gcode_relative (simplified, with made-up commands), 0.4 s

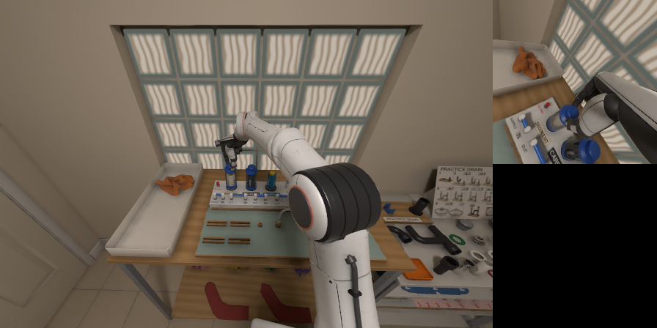R 683 382 203, 1 1 -100, 77 64 2, 17, tips 21 42 176, 21 95 178, 9 64 89, -15 61 79, -31 60 72. Base. Camera 28 174 697, 80 16 -58, 19 -98 0

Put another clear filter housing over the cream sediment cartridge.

G91 G1 X0.0 Y0.0 Z0.0 A0.0 B0.0 C0.0 S20.5
M100 (thumb) -13.9 -9.0 2.0
M100 (index) 12.5 9.8 2.0
M100 (middle) 0.0 -1.1 3.9
M100 (ring) 0.4 -1.7 5.4
M100 (little) 0.0 -0.9 4.3
